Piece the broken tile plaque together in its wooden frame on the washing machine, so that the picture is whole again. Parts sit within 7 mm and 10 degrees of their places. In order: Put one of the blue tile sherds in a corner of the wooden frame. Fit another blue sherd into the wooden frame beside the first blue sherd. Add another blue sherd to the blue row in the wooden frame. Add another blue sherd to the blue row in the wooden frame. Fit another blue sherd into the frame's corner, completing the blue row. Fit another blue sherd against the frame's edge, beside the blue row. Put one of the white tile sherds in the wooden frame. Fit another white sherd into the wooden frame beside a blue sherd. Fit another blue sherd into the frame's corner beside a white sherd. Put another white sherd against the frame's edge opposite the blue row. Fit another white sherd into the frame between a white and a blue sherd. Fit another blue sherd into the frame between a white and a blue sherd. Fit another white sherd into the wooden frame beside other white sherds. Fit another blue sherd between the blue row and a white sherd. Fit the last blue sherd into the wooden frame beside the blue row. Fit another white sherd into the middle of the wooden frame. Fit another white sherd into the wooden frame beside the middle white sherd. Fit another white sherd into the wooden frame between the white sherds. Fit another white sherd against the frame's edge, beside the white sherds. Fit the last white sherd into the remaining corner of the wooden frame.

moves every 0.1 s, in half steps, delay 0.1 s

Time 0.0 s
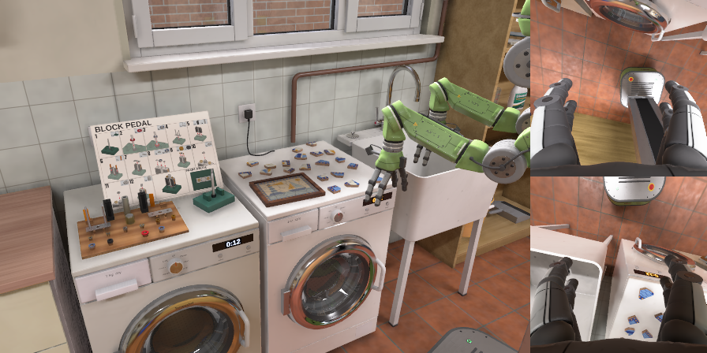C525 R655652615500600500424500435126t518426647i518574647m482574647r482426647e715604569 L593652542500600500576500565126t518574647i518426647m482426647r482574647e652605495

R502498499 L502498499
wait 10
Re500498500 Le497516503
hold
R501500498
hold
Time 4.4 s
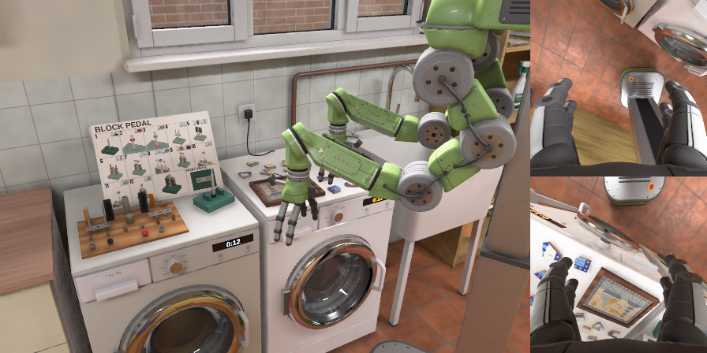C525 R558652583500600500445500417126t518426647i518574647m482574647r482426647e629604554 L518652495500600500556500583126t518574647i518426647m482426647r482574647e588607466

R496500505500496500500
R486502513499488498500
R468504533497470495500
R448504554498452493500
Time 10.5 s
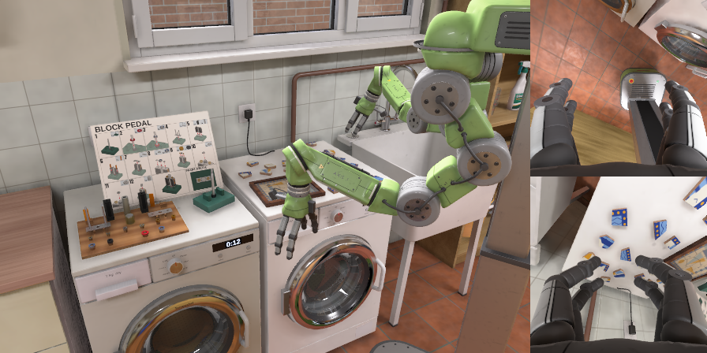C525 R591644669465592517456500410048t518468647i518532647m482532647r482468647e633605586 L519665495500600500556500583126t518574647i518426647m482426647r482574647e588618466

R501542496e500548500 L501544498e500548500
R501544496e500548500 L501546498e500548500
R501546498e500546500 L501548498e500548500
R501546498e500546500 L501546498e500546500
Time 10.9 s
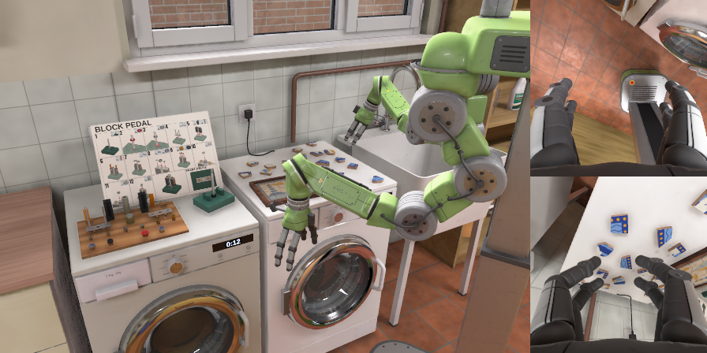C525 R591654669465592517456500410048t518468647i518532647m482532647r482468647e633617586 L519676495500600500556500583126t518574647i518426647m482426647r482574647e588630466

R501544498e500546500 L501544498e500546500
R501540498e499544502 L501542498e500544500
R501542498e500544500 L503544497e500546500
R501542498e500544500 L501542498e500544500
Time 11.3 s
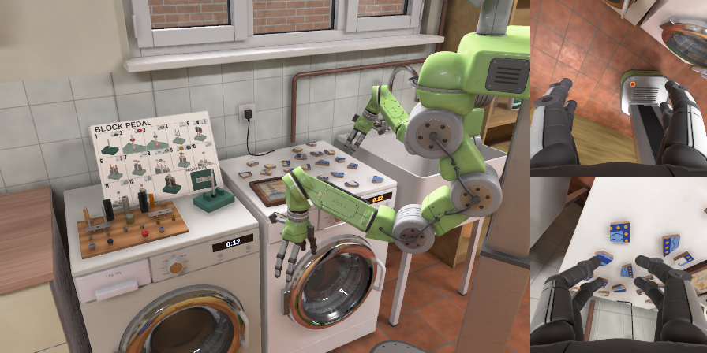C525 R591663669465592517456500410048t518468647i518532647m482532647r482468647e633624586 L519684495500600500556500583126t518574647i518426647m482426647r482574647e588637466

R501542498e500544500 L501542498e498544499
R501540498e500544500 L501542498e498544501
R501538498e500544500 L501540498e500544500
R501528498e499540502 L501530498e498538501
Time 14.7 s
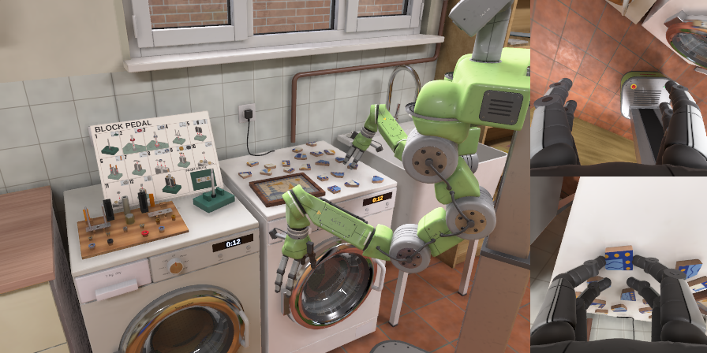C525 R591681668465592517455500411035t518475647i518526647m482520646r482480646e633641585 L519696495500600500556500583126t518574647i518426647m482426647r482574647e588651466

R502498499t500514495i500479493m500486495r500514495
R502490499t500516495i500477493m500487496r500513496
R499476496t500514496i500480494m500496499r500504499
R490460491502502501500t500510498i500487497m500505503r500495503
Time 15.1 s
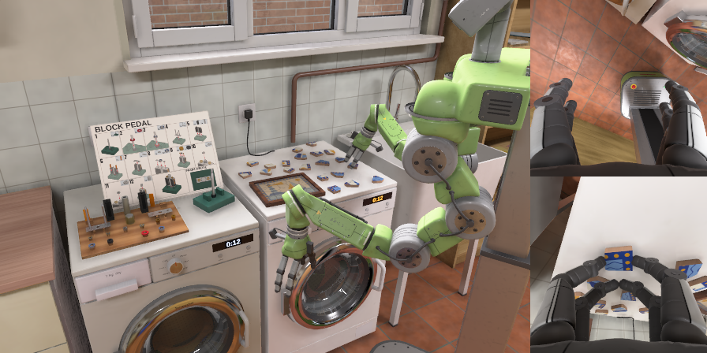C525 R591679668465592517455500411033t518476647i518525646m482507641r482493641e633641585 L519696495500600500556500583126t518574647i518426647m482426647r482574647e588651466

R468456472499508502500t500508498i500489497m500508503r500492503
R443460453498516501500
R415474431496522501500
R395486415496528501500t500509497i500487497m500501500r500499500
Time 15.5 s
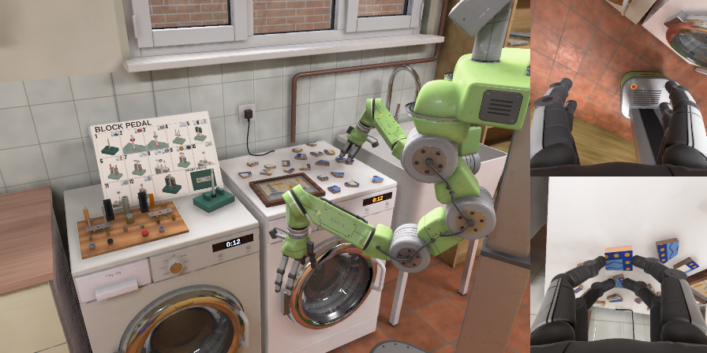C525 R583672662466592520448499415034t518476647i518526647m482514644r482486644e631640583 L519696495500600500556500583126t518574647i518426647m482426647r482574647e588651466

R385494408496530501500t500511497i500485496m500497499r500503499
R383498405498530501500t500512496i500483495m500495498r500505498
R385500406497530503500t500513496i500481494m500494498r500506498
R385500406495530503500t500515495i500479493m500494497r500506497
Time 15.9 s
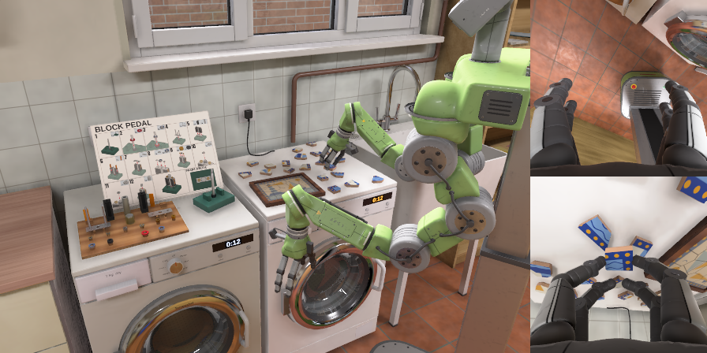C525 R560671643471592524431497427033t518476647i518526647m482511643r482489643e624643574 L519696495500600500556500583126t518574647i518426647m482426647r482574647e588651466

R385498406495530503500t500516494i500477492m500494497r500506497
R385498406495530503500e443488480
R385498406496530505500m500497499r500503499e437484480
R385500406496532505500t500515495e427482478
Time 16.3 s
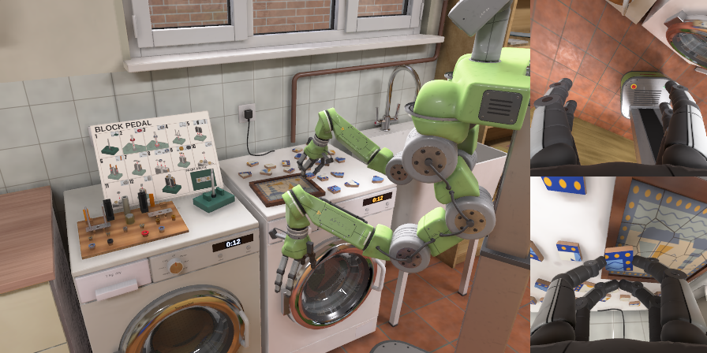C525 R536671623475593528417495444033t518477647i518526647m482507641r482493641e614642569 L519696495500600500556500583126t518574647i518426647m482426647r482574647e588651466

R387502406496530505500e423478479
R389502407496530505500
R399506414496526505500
R416508429496522505500
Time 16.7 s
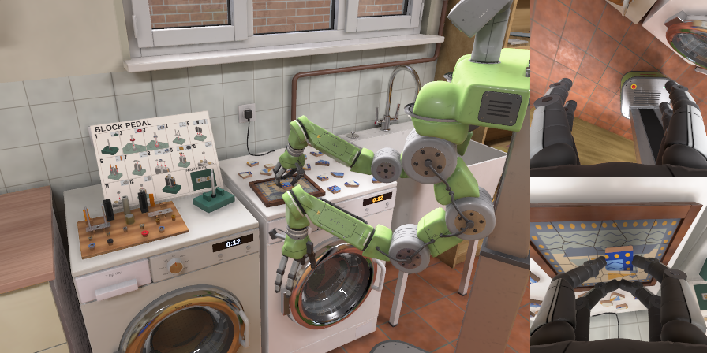C525 R513672604480593531407492464033t518477647i518526647m482507641r482493641e598638564 L519696495500600500556500583126t518574647i518426647m482426647r482574647e588652466

R444510453497516503500
R472508475
R491506493499502502500
R502502501t500511497i500483495m500503502r500497502
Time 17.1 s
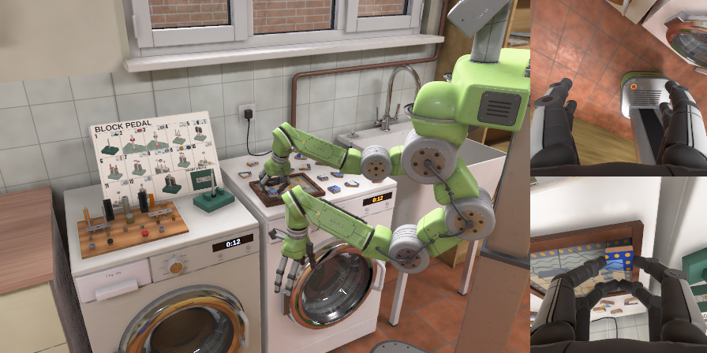C525 R502674595482593532404490473033t518477647i518526647m482507641r482493641e588634560 L518696495500600500556500583126t518574647i518426647m482426647r482574647e588652466

Rt500507498i500488497m500508503r500492503
hold
hold
hold
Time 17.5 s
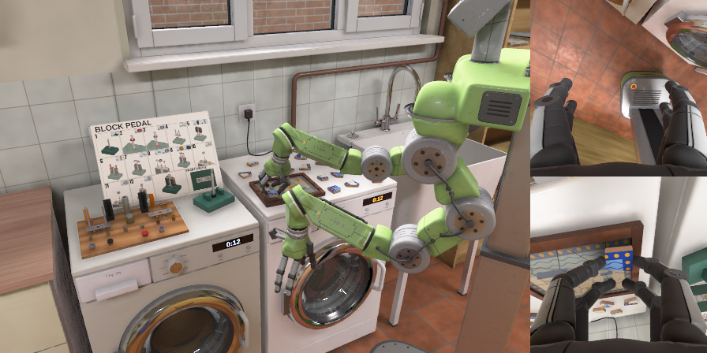C525 R502674595481593532404490473034t518476647i518526647m482513644r482487644e588634560 L519696495500600500556500583126t518574647i518426647m482426647r482574647e588652466

hold
hold
hold
R504498501
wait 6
R502500499500502500500
R502502499
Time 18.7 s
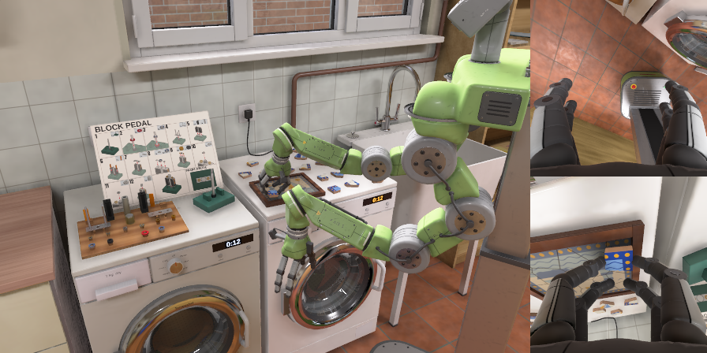C525 R503675595481593532404490473034t518476647i518526647m482514644r482486644e588634560 L519696495500600500556500583126t518574647i518426647m482426647r482574647e588652466

R502506499
R502506499
R502508499
R502506499
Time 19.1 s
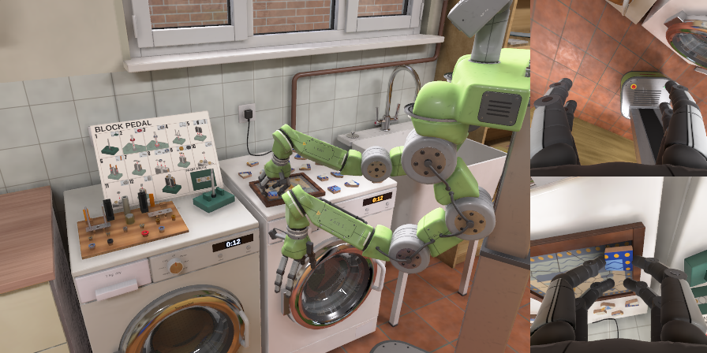C525 R503676595481593532404490473034t518476647i518526647m482514644r482486644e588635560 L519696495500600500556500583126t518574647i518426647m482426647r482574647e588652466

R501504498
R501502498
R501500498
Rt500506498i500491498
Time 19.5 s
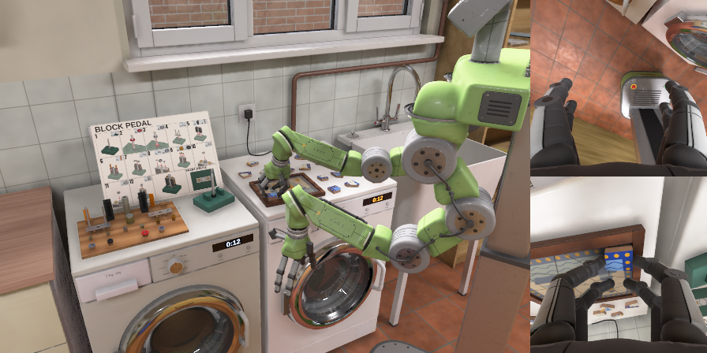C525 R502677595481593532404490473034t518476647i518526647m482514644r482486644e588635560 L519696495500600500556500583126t518574647i518426647m482426647r482574647e588652466

R502498499t500502499i500497499
R502498499501502502500t500499500i500501500
Rt500499500m500502500r500498500
Rt500498500i500502500m500503500r500497500
R502496501t500498500i500502500m500504500r500497500
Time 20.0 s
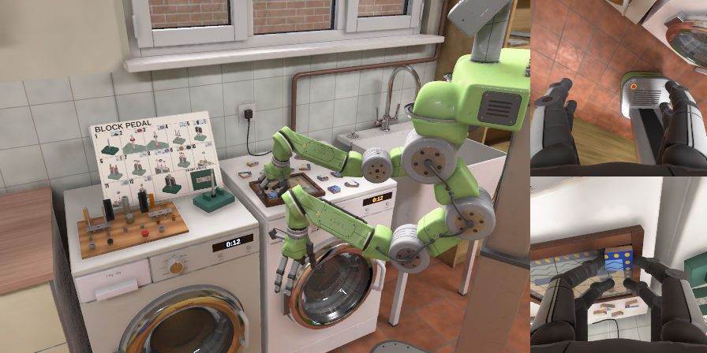C525 R502677595481593533404489474037t518474647i518527647m482515644r482485644e588636559 L519696495500600500556500583126t518574647i518426647m482426647r482574647e588652466

R504490501t500495500i500506500m500508501r500492501
R506480502500502500500t500495500m500512502r500487502
R514472508501508498500t500500499i500500499m500508502r500491502
R539468525501526498500t500502500i500497500m500505502
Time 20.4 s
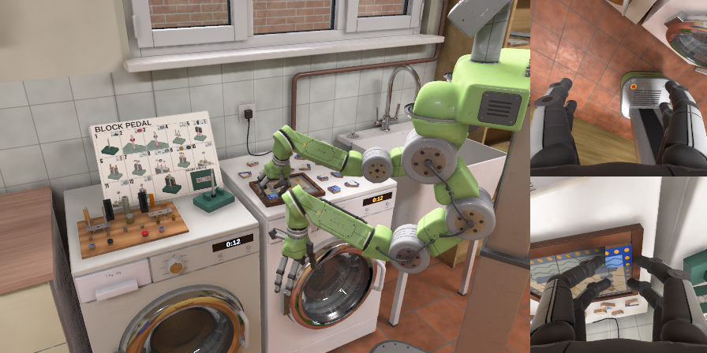C525 R503675595481593533404489474046t518469647i518532647m482522645r482478645e588635559 L519696495500600500556500583126t518574647i518426647m482426647r482574647e588652466

R569470544501546498500m500502501r500498501
R600480565501568496500t500501500
R623490580500584494500m500501500
R635498588500594494500
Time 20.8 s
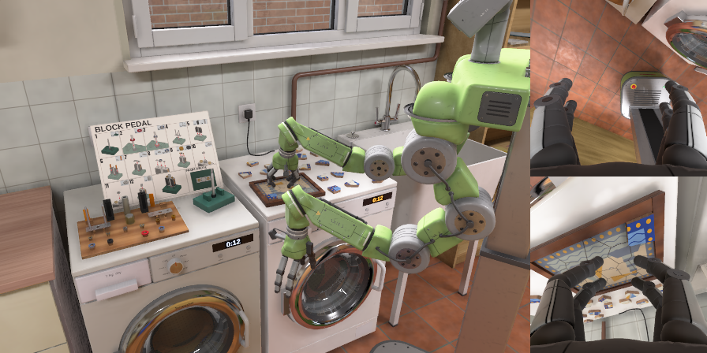C525 R515670603492593537401490503042t518471647i518529647m482527647r482472646e591634562 L519696495500600500556500583126t518574647i518426647m482426647r482574647e588652466

R637500588500598492500e527480543 Le498502501
R637504588498598491500
R635506588496598493500
R635516588495598495500
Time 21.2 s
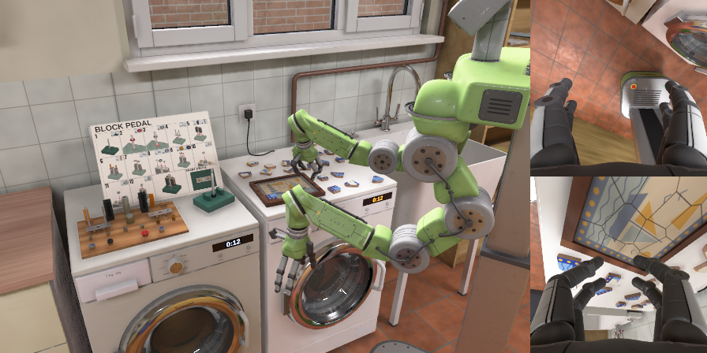C525 R542670621520593532423495564041t518472647i518529647m482528647r482472647e598631570 L519696495500600500556500583126t518574647i518426647m482426647r482574647e588652466

R632518585497596495500
R622518578497588495500
R601514563497574497500
R567510542497548497500
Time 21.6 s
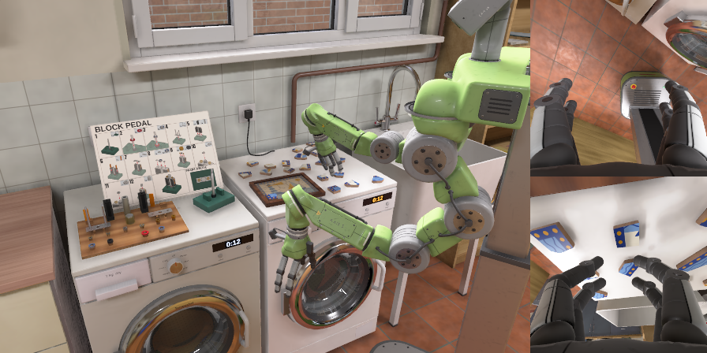C525 R569673638537592509479499598041t518472647i518529647m482528647r482472647e604628583 L519696495500600500556500583126t518574647i518426647m482426647r482574647e588652466

R536504520499526498500
R515500506
hold
R501498496502500501500
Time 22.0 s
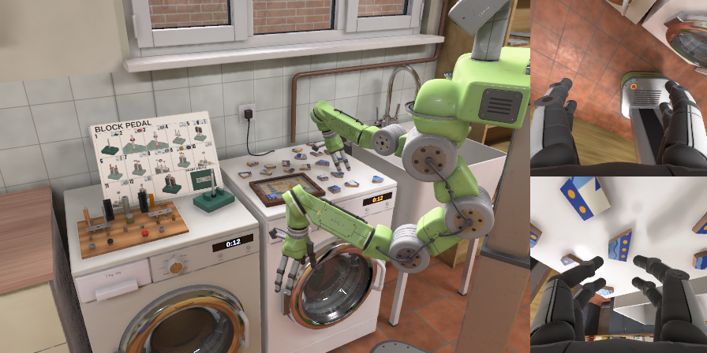C525 R578675644539592498503501600041t518472647i518529647m482528647r482472647e606625589 L519696495500600500556500583126t518574647i518426647m482426647r482574647e588652466

hold
R501498498500500500500
hold
hold
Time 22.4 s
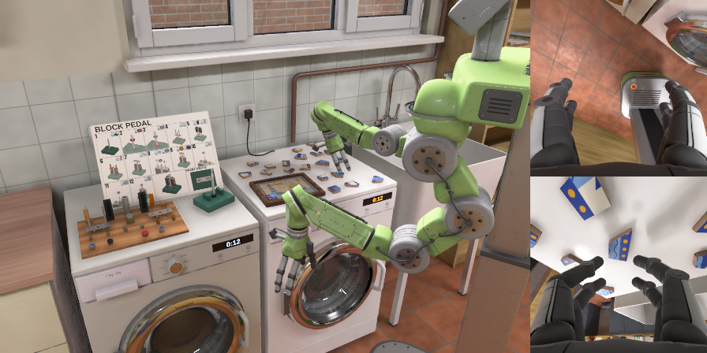C525 R578675644539592498503500600041t518472647i518529647m482528647r482472647e606625589 L519696495500600500556500583126t518574647i518426647m482426647r482574647e588652466

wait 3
R501498496
hold
hold
R501500498
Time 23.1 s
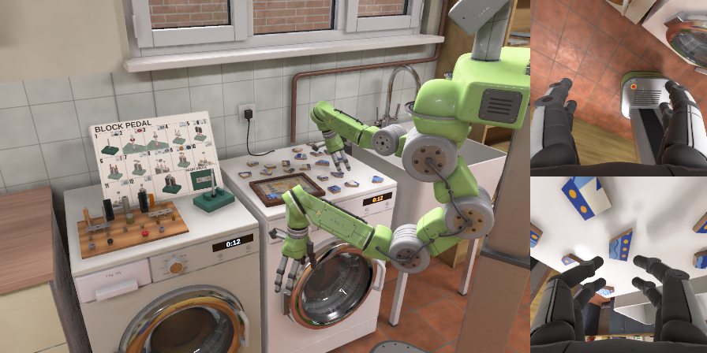C525 R578675644539592498503500600041t518472647i518529647m482528647r482472647e606625589 L519696495500600500556500583126t518574647i518426647m482426647r482574647e588652466

hold
hold
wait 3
R500508500
R500518500
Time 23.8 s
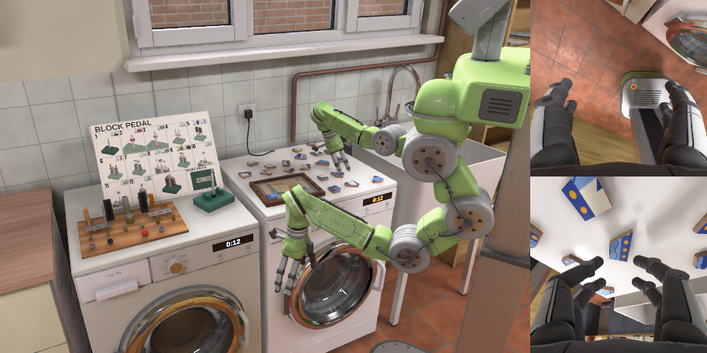C525 R578676644539592498503500600041t518472647i518529647m482528647r482472647e606625589 L519696495500600500556500583126t518574647i518426647m482426647r482574647e588652466

R500524500
R500522500t500503500i500497500m500497500r500503500
R500516500501500502500t500508500i500491500m500492500r500508500
R501510498t500512500i500488500m500488500r500512500
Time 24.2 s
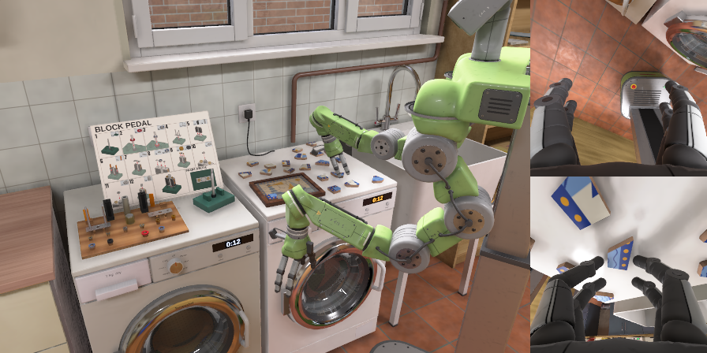C525 R578680644539592498503500600038t518473647i518528647m482527647r482473647e606629589 L519696495500600500556500583126t518574647i518426647m482426647r482574647e588652466

Rt500509500i500491500m500491500r500508500
Rt500503499i500493498m500495498r500505498
Rt500507496i500485494m500491495r500509495
Rt500512494i500478491m500485493r500515493
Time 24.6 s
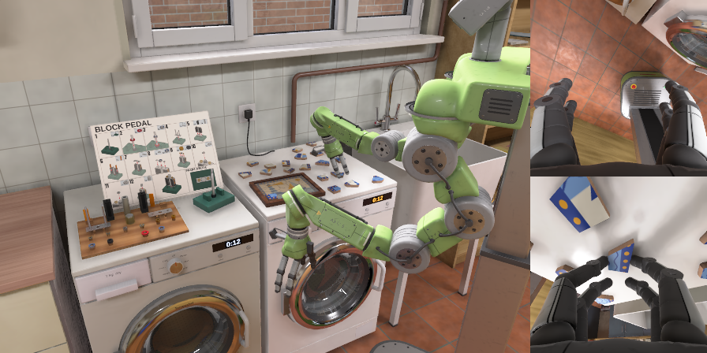C525 R577681644538592499503500600027t518479647i518523647m482517646r482483646e606630589 L519696495500600500556500583126t518574647i518426647m482426647r482574647e588652466

R501496498i500481492m500488495
R501490498t500514496i500482494m500493498r500507498
R501474498501496498500t500512497i500484495m500499501r500501501
R497460495501490498500t500508498i500490498m500505503r500495503
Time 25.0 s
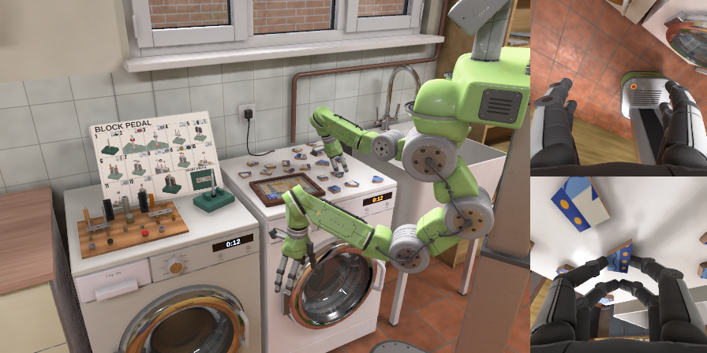C525 R577680644539592499503500600026t518479646i518521646m482507641r482493641e606630589 L519696495500600500556500583126t518574647i518426647m482426647r482574647e588652466

R483454487500472500500t500507498i500491498
R469460477502448501500
R453472466502422501500i500489497
R443486459501406502500
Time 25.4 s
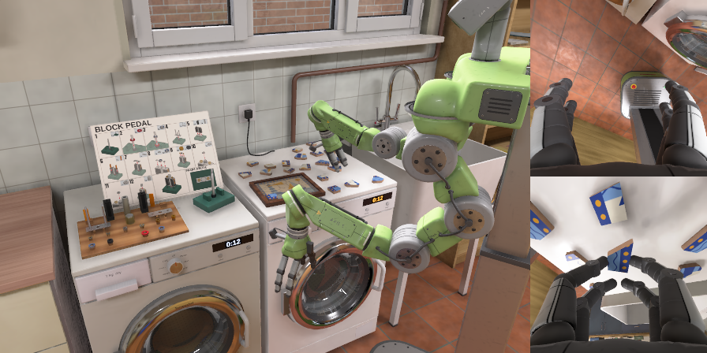C525 R571671640536592513469499595027t518479647i518522647m482511644r482489644e606627582 L519696495500600500556500583126t518574647i518426647m482426647r482574647e588652466

R437496458501396502500t500508497i500487496m500499499r500501499
R433498456503394503500t500510496i500485495m500497498r500503498
R431500456503392505500t500511496i500483494m500495498r500505498
R432500454501394504500t500512496i500481493m500494498r500506498
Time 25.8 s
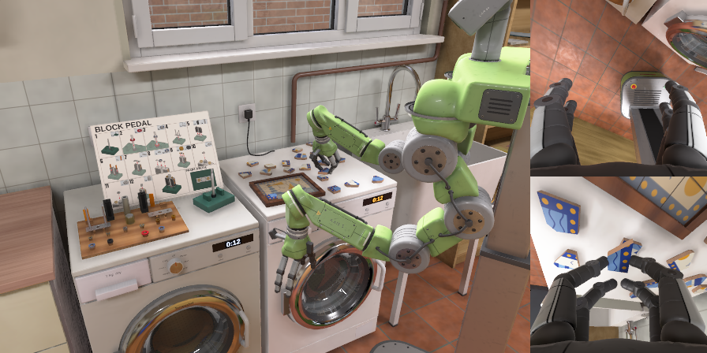C525 R559671633519592533417497556026t518479646i518522647m482510643r482491643e608634573 L519696495500600500556500583126t518574647i518426647m482426647r482574647e588652466

R432500454499394504500t500513495i500479492m500494497r500506497
R430498452499394504500t500514495m500494498r500505498
R431500450499394504500i500479492m500495498
R429500449497392503500
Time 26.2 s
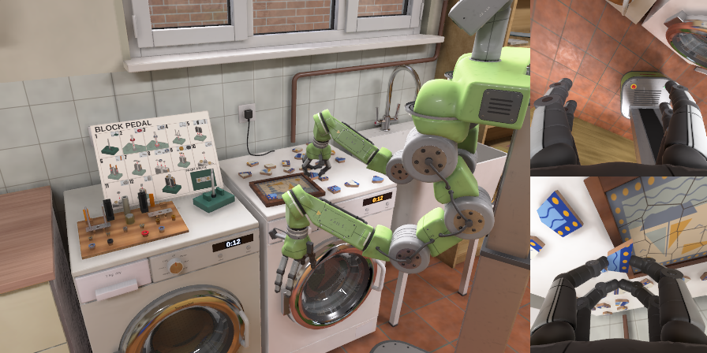C525 R543671623489593536401495484026t518479646i518521646m482506642r482494642e613640566 L519696495500600500556500583126t518574647i518426647m482426647r482574647e588652466

R430498447497392503500
R430498447497392503500
R432500446495394503500
R432500446493394502500
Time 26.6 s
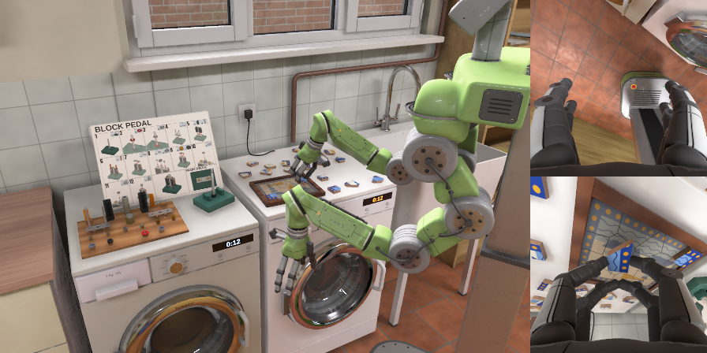C525 R528671612466593517440493420026t518479646i518521646m482506642r482494642e612641566 L519696495500600500556500583126t518574647i518426647m482426647r482574647e588652466

R435500442494392500500
R437500443496394501500
R444502447496404499500
R454504456496420499500
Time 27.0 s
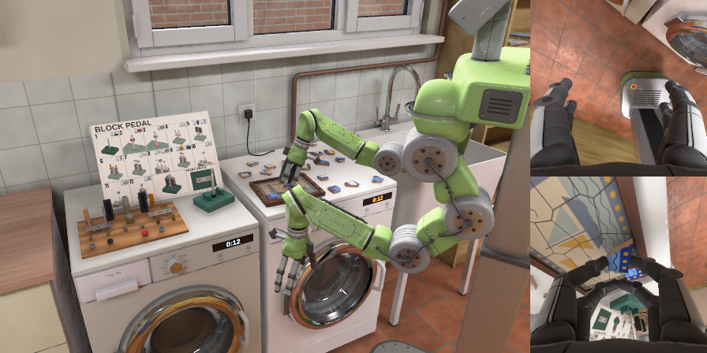C525 R514671599465593487511490401026t518479646i518521646m482506642r482494642e603635571 L519696495500600500556500583126t518574647i518426647m482426647r482574647e588652466

R471504471496444499500
R488504484498470499500
R498502493t500512496i500482494m500498499r500502499
R502500499499498502500t500508498i500488497m500504502r500496502
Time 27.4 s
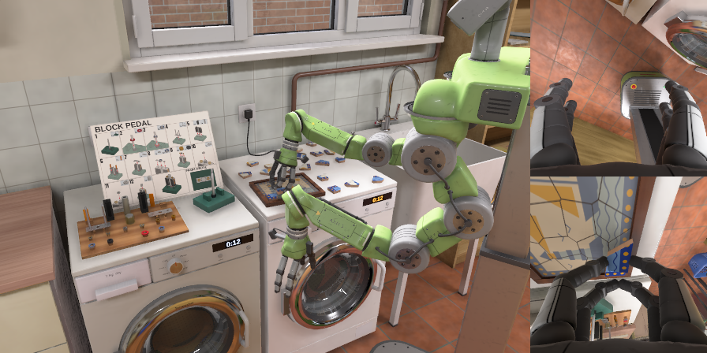C525 R509673593473593474544488411026t518479646i518521646m482506642r482494642e593628574 L519696495500600500556500583126t518574647i518426647m482426647r482574647e588652466

Rt500506498i500490497m500506502r500494502
hold
Rr500497501
R502500499
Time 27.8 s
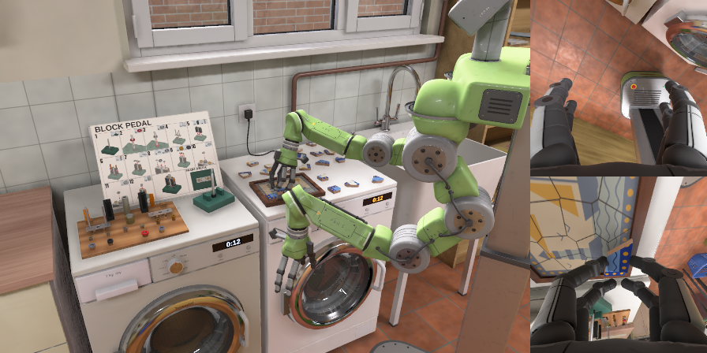C525 R509673593472593474544488411027t518479647i518522647m482511644r482489644e594628574 L519696495500600500556500583126t518574647i518426647m482426647r482574647e588652466

hold
hold
hold
hold
hold
hold
R502498501
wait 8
R504502499501502498500
R505504497502504499500
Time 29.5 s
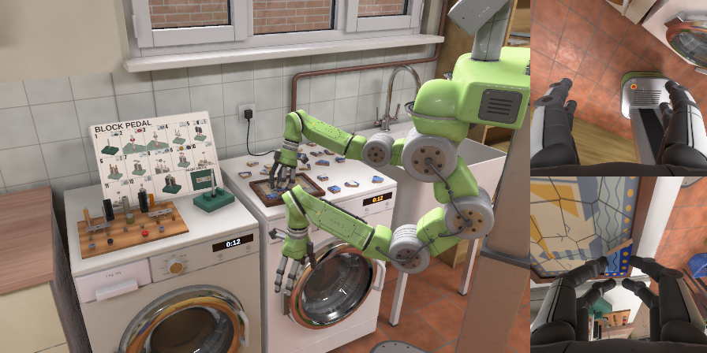C525 R509673593472593474544488411027t518479647i518522647m482512644r482488644e594628574 L519696495500600500556500583126t518574647i518426647m482426647r482574647e588652466

R505510497502504499500
R504512499
R502512501
R502512501
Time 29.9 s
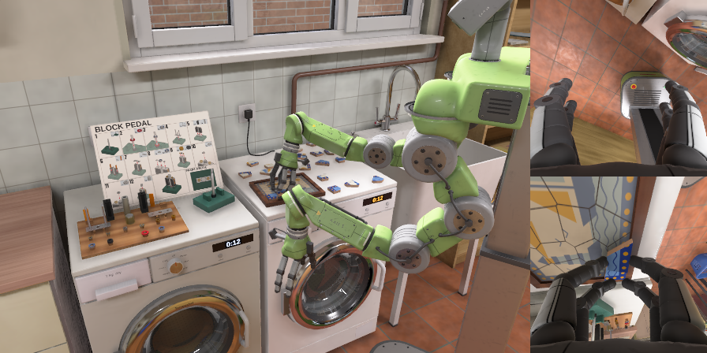C525 R510675593473593476542489410027t518479647i518522647m482512644r482488644e594629574 L519696495500600500556500583126t518574647i518426647m482426647r482574647e588652466

R501508498
R501504496
hold
R501500496t500505498i500493498
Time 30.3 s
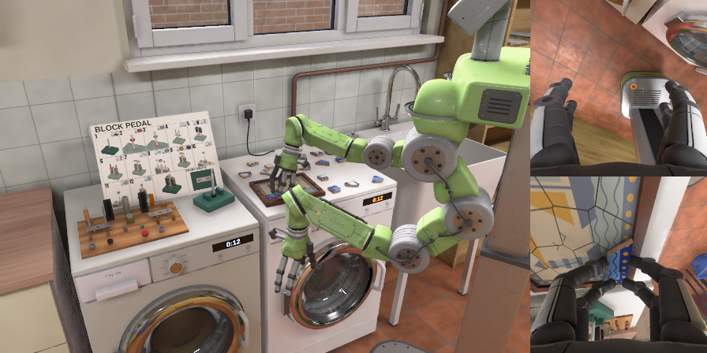C525 R509677593473593476542489410027t518479647i518522647m482512644r482488644e594630573 L519696495500600500556500583126t518574647i518426647m482426647r482574647e588652466

R501498498499500502500t500502499i500498499
R502498499t500499500i500501500
Rt500499500i500501500m500502500r500498500
Rt500498500i500502500m500503500r500497500
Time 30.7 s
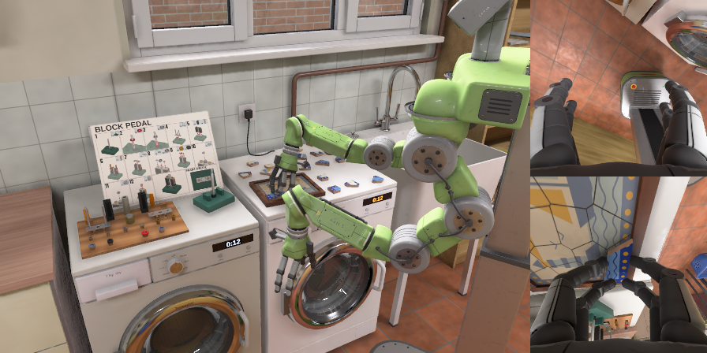C525 R509677593472593476542489410029t518478646i518523647m482512644r482488644e595631573 L519696495500600500556500583126t518574647i518426647m482426647r482574647e588652466

R502496501t500498500i500502500m500504500r500496500
R502492501500502500500t500495500i500505500m500508501r500492501
R506480502500504500500m500511502r500489502
R513472504499508502500t500499500i500501500m500508502r500492502
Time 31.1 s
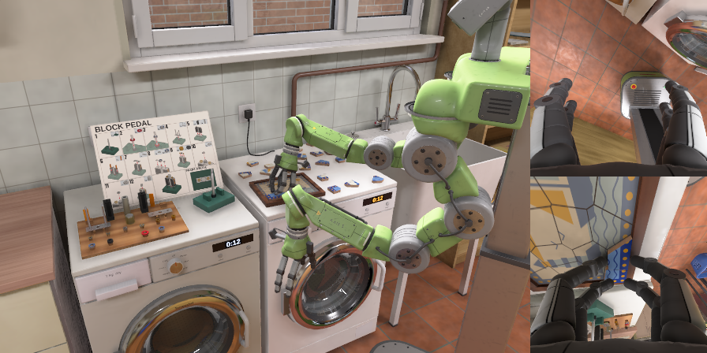C525 R509676593472593476541489410034t518475647i518525647m482516644r482484644e595630573 L519696495500600500556500583126t518574647i518426647m482426647r482574647e588652466

R537468515499526502500t500496500i500505500m500511502r500489502
R566470525502546501500t500495500i500506500m500510501r500490501
R597480538504568501500i500505500
R620490548504584501500
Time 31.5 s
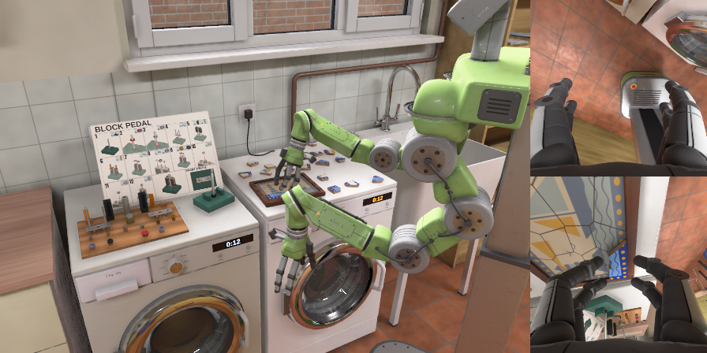C525 R516671596467593481525489404044t518470647i518530647m482529646r482471647e602633572 L518696495500600500556500583126t518574647i518426647m482426647r482574647e588652466

R634496554504594501500t500499500
R636498555504596499500
R637500553503598497500
R637502553503598497500
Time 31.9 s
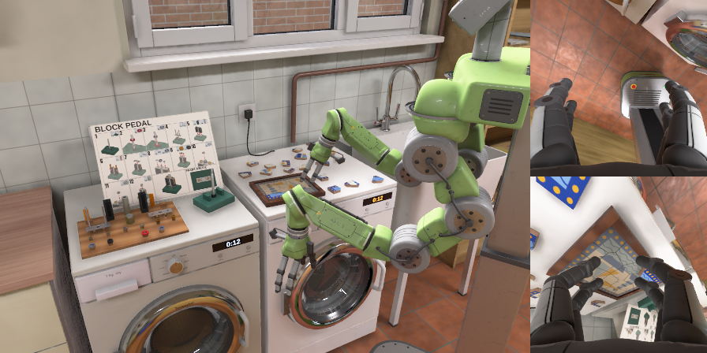C525 R541669607462592507464492407049t518467647i518533647m482533646r482467647e622643563 L519696495500600500556500583126t518574647i518426647m482426647r482574647e588652466

R637502551503596497500
R639502551504596495500
R640504549504598495500e538502475
R640508549504598493500e528498481
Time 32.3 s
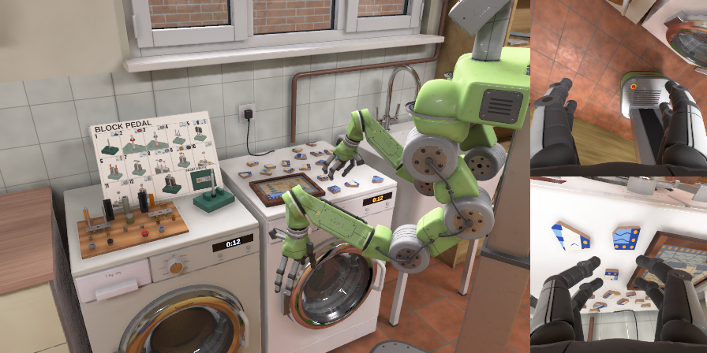C525 R569669619476592530414494450049t518467647i518533647m482533646r482467647e636647555 L519696495500600500556500583126t518574647i518426647m482426647r482574647e588652466

R640514547502598492500e520498489
R639518545502596494500e511500499
R626518539502588494500e503500505
R607518534500574494500e499498512
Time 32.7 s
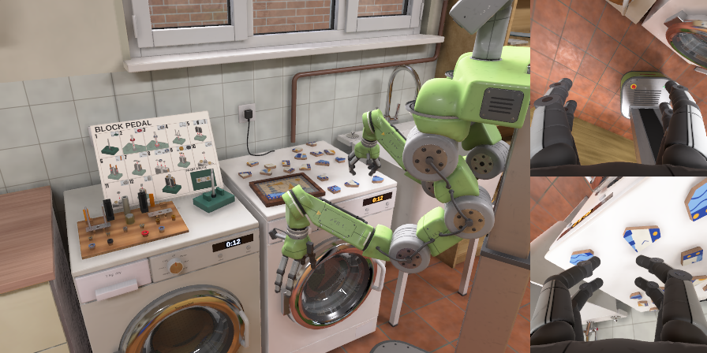C525 R601672630507592538403497523049t518467647i518533647m482533646r482467647e641647553 L519696495500600500556500583126t518574647i518426647m482426647r482574647e588652466

R573512522499550496500e497496512
R540506511501528496500
R518502503501512496500
R504500499501504498500
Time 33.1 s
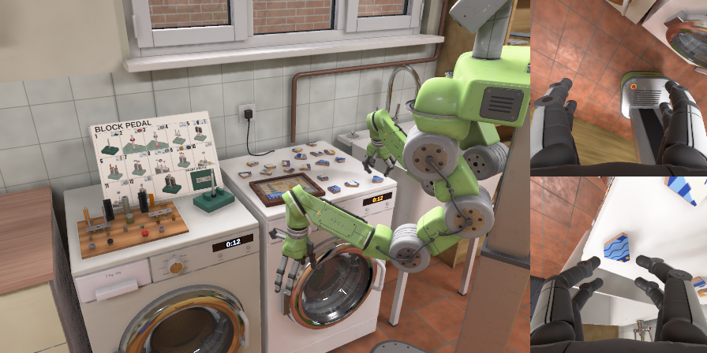C525 R614674635519592534414499551049t518467647i518533647m482533646r482467647e640647554 L519696495500600500556500583126t518574647i518426647m482426647r482574647e588651466

hold
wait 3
R502500499
hold
hold
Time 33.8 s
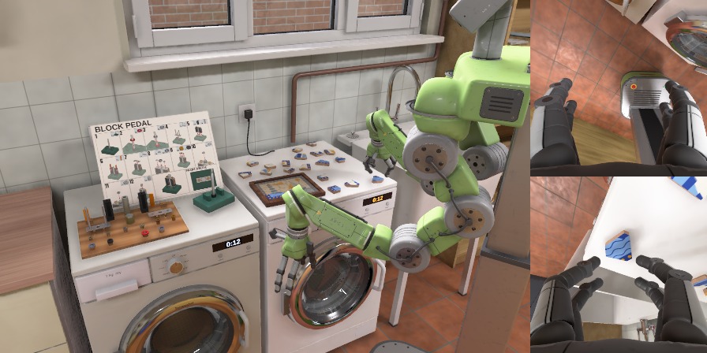C525 R614675635521592534415500553049t518467647i518533647m482533646r482467647e640647554 L519696495500600500556500583126t518574647i518426647m482426647r482574647e588651466

hold
R501510498
R501520498
R501526498
R501524498499500502500t500503500i500497500m500498500r500503500
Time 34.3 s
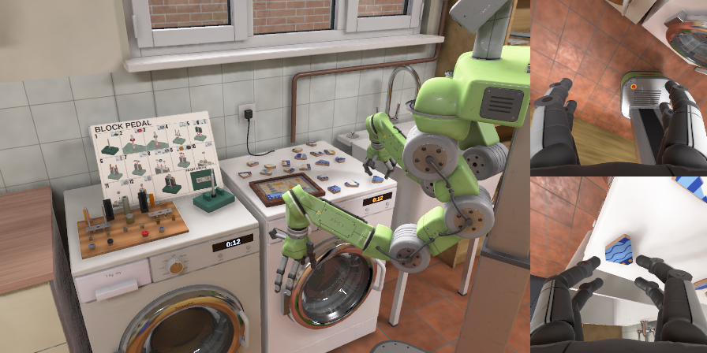C525 R614677635521592534415500553049t518467647i518533647m482533646r482467647e640648554 L519696495500600500556500583126t518574647i518426647m482426647r482574647e588651466

R501520498498500501500t500508500i500491500m500492500r500508500
R502512499498500501500t500512500i500488500m500488500r500512500
Rt500512500i500487500m500488500r500512500
R503502497502500501500t500501500i500497499m500499500r500501500
